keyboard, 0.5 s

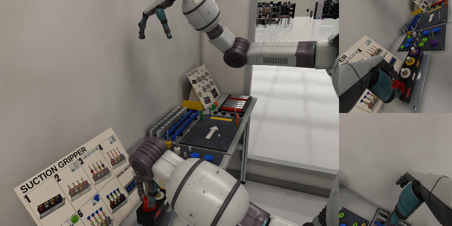R -70 88 1226, 0 100 0, -91 0 42, 119, tips 21 -14 152, 30 130 154, 6 130 155. L -91 559 676, 0 100 -1, 40 -1 -91, 21, tips 22 -38 153, 34 -80 154, 9 -80 153. Base. Camera 670, -1 36 93, 100 4 0

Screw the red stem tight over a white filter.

L> e15 z2 thumb -2 26 9 index 2 -14 4 middle 0 -12 4
